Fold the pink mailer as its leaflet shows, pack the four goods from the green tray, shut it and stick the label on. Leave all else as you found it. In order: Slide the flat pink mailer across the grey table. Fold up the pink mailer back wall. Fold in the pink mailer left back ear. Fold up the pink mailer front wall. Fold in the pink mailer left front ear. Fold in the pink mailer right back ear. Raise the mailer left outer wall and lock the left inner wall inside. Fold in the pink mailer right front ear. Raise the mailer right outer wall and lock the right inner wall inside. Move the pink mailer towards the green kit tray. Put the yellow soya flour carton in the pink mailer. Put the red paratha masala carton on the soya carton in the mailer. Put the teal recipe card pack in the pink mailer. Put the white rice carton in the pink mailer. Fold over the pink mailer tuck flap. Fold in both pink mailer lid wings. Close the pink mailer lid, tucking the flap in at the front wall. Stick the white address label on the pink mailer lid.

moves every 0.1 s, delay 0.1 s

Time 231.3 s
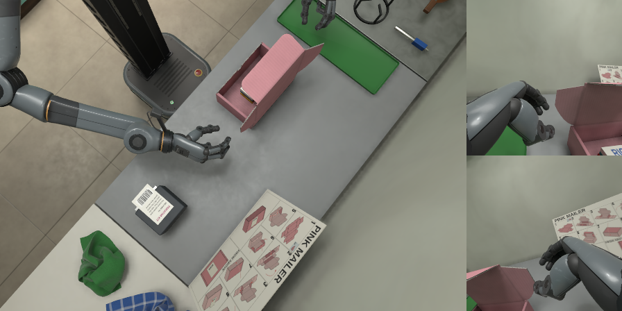C582 R490700287574547548559488420032t517522624i526571625m506571625r487540567e358667313 L561706379477569431416522550031t516477623i526429625m506430625r487460567e506656497

R505503497508504506500 L516488488500495517500
R501501499 L515489489500496515500
L510492494500497509500
R499499501500500500500
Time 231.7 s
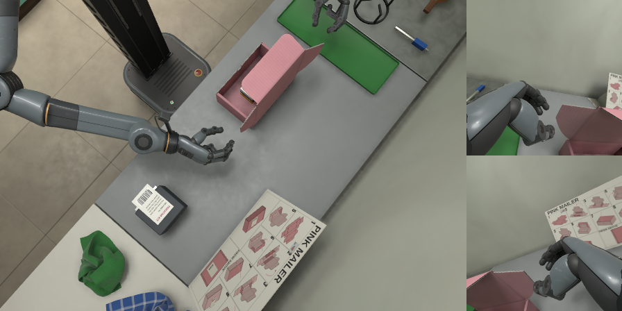C582 R491701286573547549556500417032t517522624i526571625m506571625r487540567e361659308 L568701374465561429410501545031t516477623i526429625m506430625r487460567e516643489

hold
hold
hold
hold
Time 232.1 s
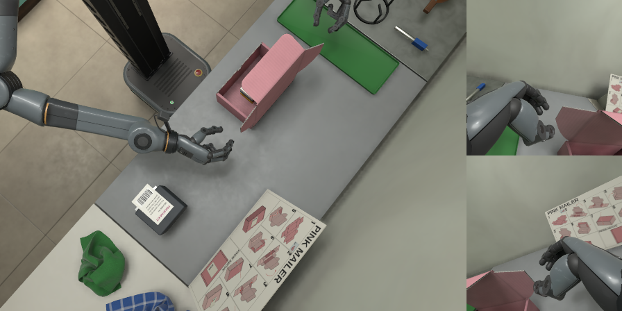C582 R491701286573547549556500417032t517522624i526571625m506571625r487540567e360659308 L568701374465561429410500544031t516477623i526429625m506430625r487460567e517642488

hold
R499499501 L500500500
hold
hold
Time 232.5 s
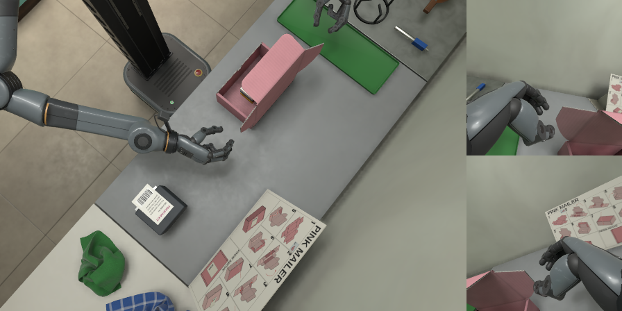C582 R491701286573547549556500417032t517522624i526571625m506571625r487540567e360659308 L568701374466561429410500544031t516477623i526429625m506430625r487460567e517642488

hold
hold
Le499505500
Le498507501
R500500501 Le497510501
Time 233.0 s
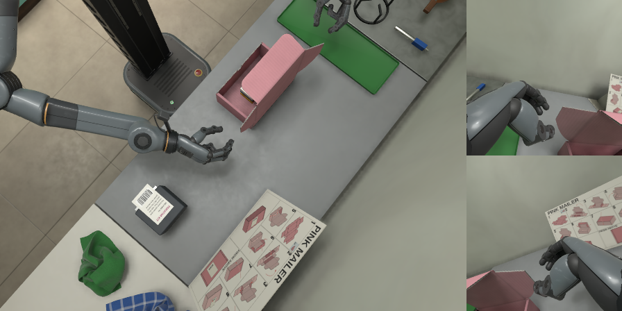C582 R491701286573547549556500417032t517522624i526571625m506571625r487540567e360659308 L568701374466561429410500544031t516477623i526429625m506430625r487460567e516643488

L500500501500500501500e497510501
Le497511500
Le496511501
Le496512500
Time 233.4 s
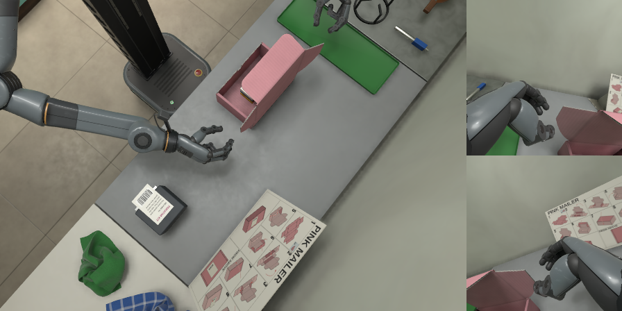C582 R491701286573547549556500417032t517522624i526571625m506571625r487540567e360659308 L568701374465561429410500544031t516477623i526429625m506430625r487460567e515647489

Le496512500
hold
R500500500
hold
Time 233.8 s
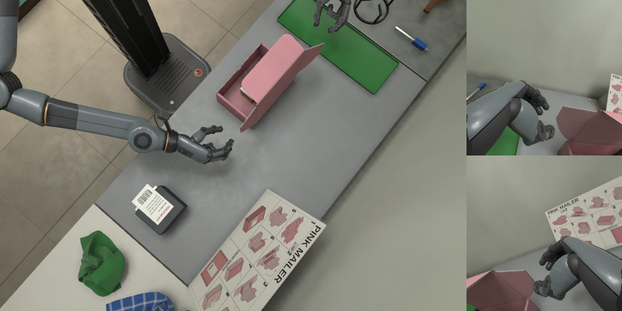C582 R491701286573547549556500417032t517522624i526571625m506571625r487540567e360659308 L568701374465561429410500544031t516477623i526429625m506430625r487460567e514651489

hold
R506502507t500501500i500499500m500499500 L502503488t500499500i500501500
R512505513500501500500 L503505476m500501500
R516507515t501506499i500497499m500497499r500500499 L502506471t501497500i500502500m500502500r500500499e512498477
R517508515t500503500i500498500m500498500r500500501 L499507474t500499500i500502500
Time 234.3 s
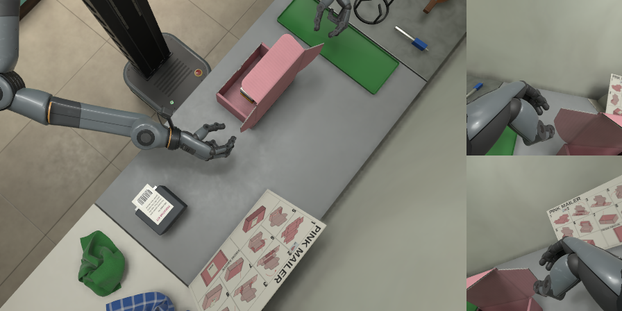C582 R493702288573547549556500417031t517523624i526571625m506571625r487540567e362661308 L568702370465561429410500544030t516477623i526430625m506430625r487460567e515652484

R519510516t500505499i500497499m500498499r500500499 L491509479t500498500
R518510516t500499500i500499500m500499500r500500501 L484510484t500496499i500503499m500502499r500500497e503500492
R511506511t500499500 L487506491t500500501i500501500m500501500r500500501
Lr500500501
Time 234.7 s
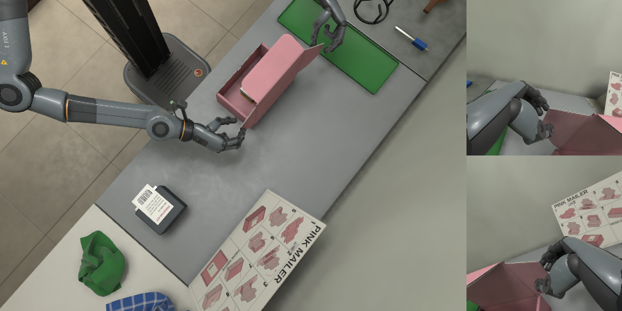C582 R502706295574547549555500417024t517527623i525567624m506568624r487540566e368667310 L565706359465561429410500544025t517474623i525432624m506432624r487460566e518652478

R500500501 Lt500502501i500499501m500499501
Rt500502500i500498500m500498500 Lt500498500i500502500m500502500
Rt500505500i500496500m500496500 Lt500493500i500505500m500505500
Rm500496500 Li499506500
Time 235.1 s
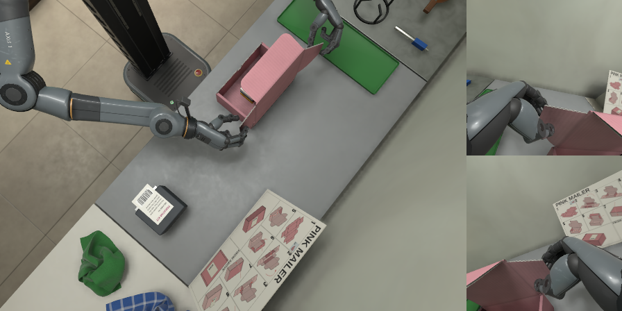C582 R503707297574547549555500417024t517527624i525567624m506567624r487540567e369668311 L564707359465561429410500544024t517474624i525433625m506433625r487460567e518652478

Rt500504500i500496500m500495500 Lt500494500i500505500m500505500
Rt500504500i500496500m500495500 Lt500494500i499506500m500505500
Rt500504500i500496500m500495500 Lt500495500i499506500m500505500
Rt500504500i500496500m500499500 Lt500495500i499506500m500505500
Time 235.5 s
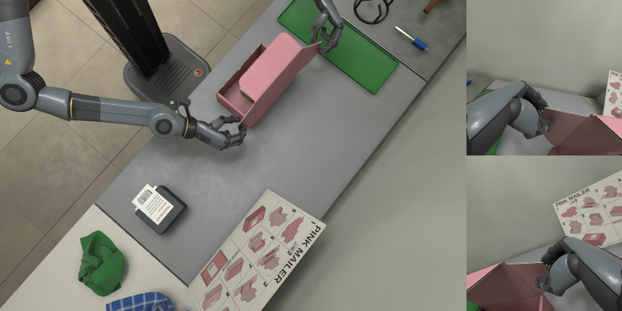C582 R503707297574547549555500417013t517532624i525562624m506562625r487540567e369668311 L564706359465561429410500544010t517466624i525440625m506439625r487460567e518652478

Rt500504500i500496500m500501500 Lt500500499i499506500m500500499
Rt500504500i500496500 Lt500497499i500502500m500502499
Rt500504500i500495500 Lt501493498i500502499m500504498r500500499
Rt500504500i500495500 Lt501492498r500500497
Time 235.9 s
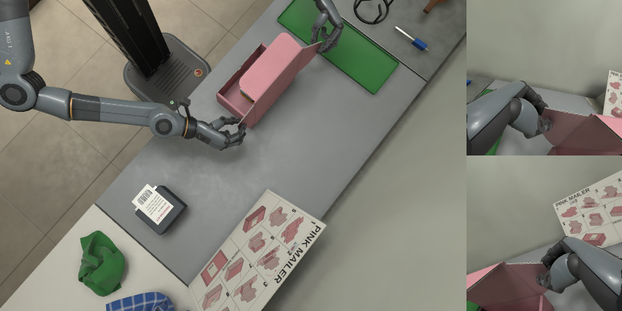C582 R503707297574547549555500417007t517537624i524558625m506562625r487540567e369668311 L564706359465561429410500544006t516465624i524446625m506440625r487460567e518652478

Rt500504500i500501500
Rt500502500i500499500m500499500 Lr500500497
Rt500503499i500497499m500497499r500500498 Lr500500497
R500500500500501500500t500503498r500500497 L500500500500499500500t501495499r500500497
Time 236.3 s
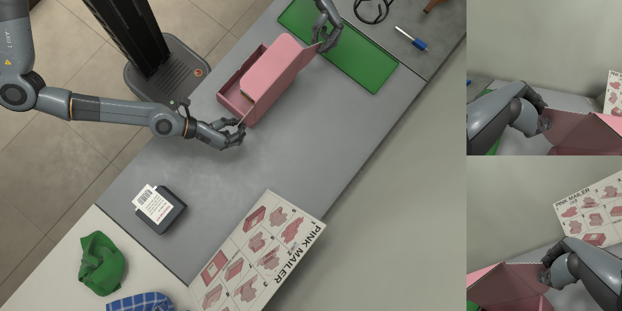C582 R503707297574547549555500417003t517540624i524557625m506562625r487540567e369668311 L564707359465561429410500544004t516463623i524447624m506440625r487460563e518652478

R501499500500507500500t500504498i500495498m500497499 L497500503500493500500
R502499500500514500500i500496499r500500497e498520515 L494500506500486500500
R501499502500517500500r500500497 L492499507500483500500m500505498r500499499e498492511
R501498504500517499500r500500497 L491498505500483500500e497497509
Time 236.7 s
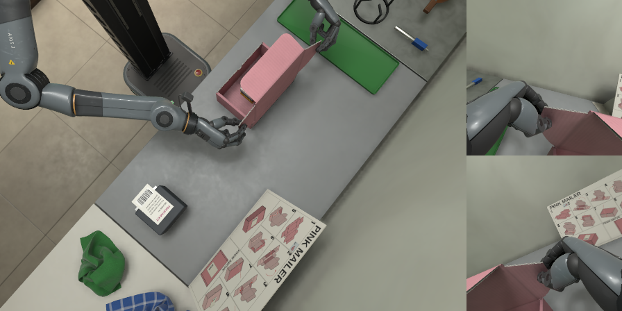C582 R503707296578547541546500411001t517540623i524555625m506560624r487540564e368673314 L563707360473561426406500534003t516463624i524446624m506440625r487460561e518650480

R501496508500514499500r500500497 L488498502500486500500e497502506
R501495512500512500500t502504499m500497499r500501498 L485497499500488500500e497504504
R501494517500509500500 L482496496500491500500e496509502
R500495521500507499500 L479496495500493500500e494514501
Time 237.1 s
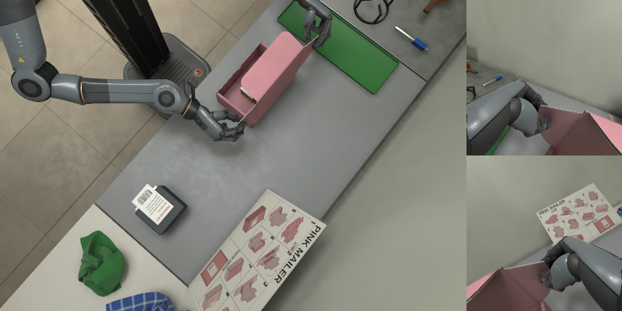C582 R503706299585548521524500403001t516541623i524555625m506561625r487541560e369682322 L559705361491561421401500511003t515462623i524446624m506439625r487459560e517650484

R501496523500507499500 L478497495500493500500e493517500
R501497523500509500500 L478498495500491500500e492521498
R502498523500510500500 L478500494499490501500e490526495
R504499523500510499500 L478501492499489501500e488530491
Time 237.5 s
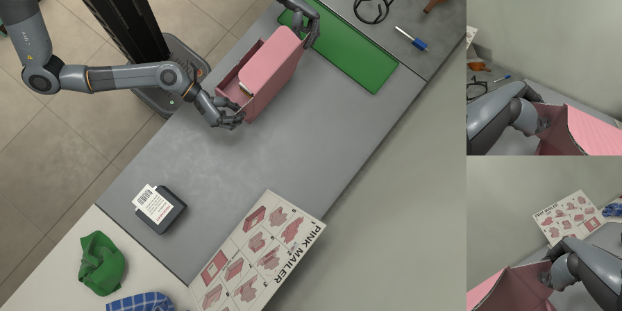C582 R503705307587548510511500401001t516541623i524555625m506562625r487541560e370688329 L551704360502562421400500498002t515461623i524446624m506439625r487459560e514656484

R505501523500510499500 L478502491500489500500t503498499i500502499e490528487
R506502523500510499500 L478503490500490500500
R507503523500509500500 L478503489499492500500
R508503522500506500500 L480504489499494501500
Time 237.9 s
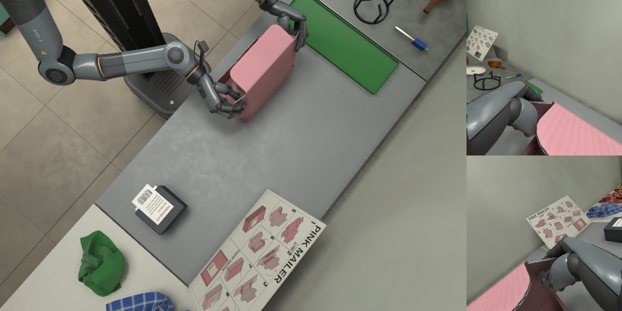C582 R504705314588547495495500400001t516541623i524556625m506563625r487541560e375694338 L543705358515562423402501482003t516460622i524445624m506436626r487459560e510667480

R508503517500503499500t503501500r500501500 L485504490499497501500
Rt502500500m500492497 Lt502498500i500502499m500510497
Rt501501500m500492497
R506502506501498500500
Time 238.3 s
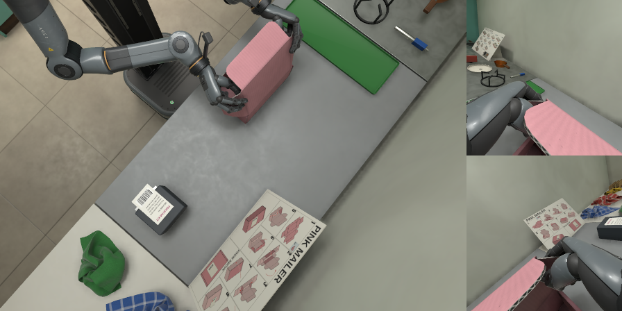C582 R505706317588547490489499401002t516543622i524558626m506567626r487542559e379696343 L540706357519561423403501477003t515458622i524444624m506433627r487459560e508671477

hold
hold
R503504501501495500500i500495498m500493498 L501504499500505501500t502501501m500507498e497500505
R500506497501491500500t501500500i500498499m500498499 L507505504500509501500t501500500i500501500m500503499e495498514
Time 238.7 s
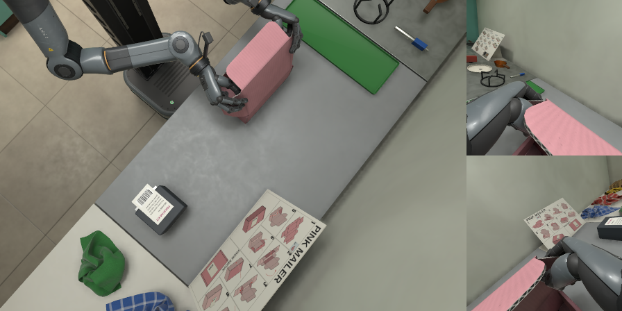C582 R505706318588547491490499400002t516544622i524558626m506567626r487542559e379696343 L540706357518561423402501478003t515458622i524444624m506432627r487459560e508671477

R498507494500490500500t500499500i500501500m500501500 L511507507500511501500t500500499i500499500m500499500e497493518
R497508492500490500500 L514507509500511501500t500498499
R499506491501491500500i500503500m500502500 L514504505500513500500t500498499i500498500m500497500
R501504492501491500500i500501500 L510502501500515500500m500499500
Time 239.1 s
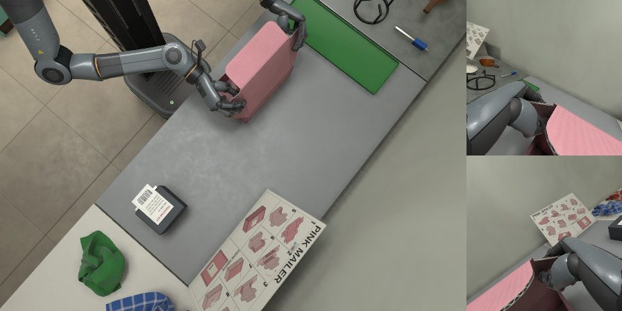C582 R504707316588547502503499400005t516542622i524558626m506568626r487542559e373694338 L543707360506561421400500492006t514460622i524444624m506433627r487459560e507668483

R502503493500491500500t500497500i500504500m500504500 L508500499500515500500t500502500i500496500m500496500
R501503493500491500500t500494500i500504500m500503500r500500502e494489483 L507499499500515500500t500504500i500496500m500498499r500500501
R502503493501491500500t501488501i501509500m500507499r500499505 L507499498500516500500t501510501i501492500m500497499r500501503
R503503493501490500500t501493501i500503500m500501499r500499506 L507499498500516500500t502507501i500496500m500504498r500501505
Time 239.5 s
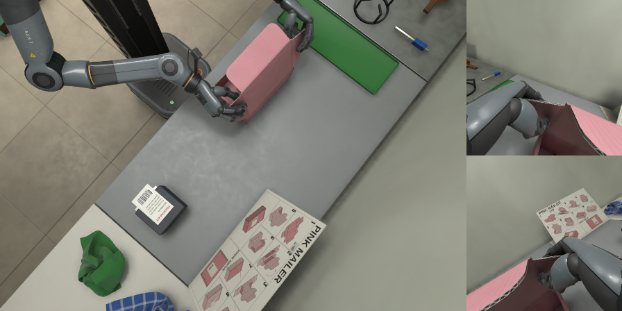C582 R504707314587548514517499401012t516538622i525562625m506572626r487541559e370690332 L546707360486561422402500517011t515462622i525440624m506429627r487459560e510662487

R502504492501488500500t501491501i500505499m500504498r500500506 L510499499500516500500t502509501i501494500m500501498
R500504490501486499500t500493501r500501507 L512499500500515500500t501506501m500503499r500500503
R499504488501485499500r500502507 L513500499500515500500t501506500i500496500m500501499r500500502
R498504487501485500500t500496500m500499500r500502507 L514500500500514500500t500504501
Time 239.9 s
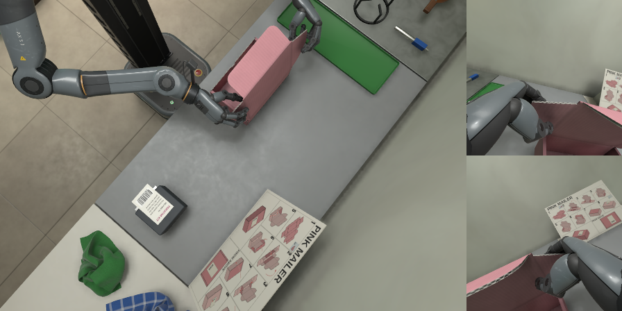C582 R504706311583548530534499406028t516528623i525568625m506578624r487539564e368683324 L549707360469561427408500540023t516472623i525433624m506431625r487460565e514654486

R494503486 L515499504500509500500r500500501
R490503485500497499500i500499500m500496500r500503505 L515499509
R488502487500499499500i500498500r500503505 L513499511
R488501488m500495500r500503504 L512499510
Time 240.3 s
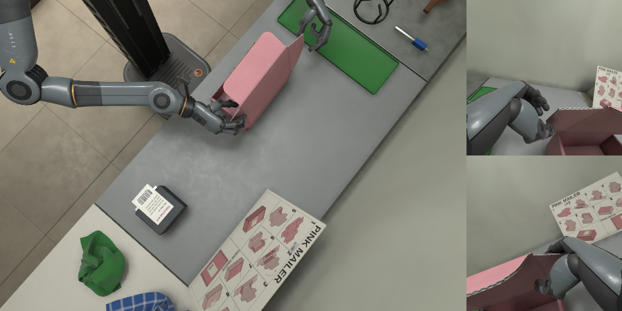C582 R501707306579547539544500410032t516526623i526570625m506578624r487539568e365677318 L556707363461561431413500550026t517475624i525432624m506432624r487460566e517649483

R492501491i500497500m500494500 L508500505
hold
Ri500496499m500493499
Rm500492499r500503502 L500500500
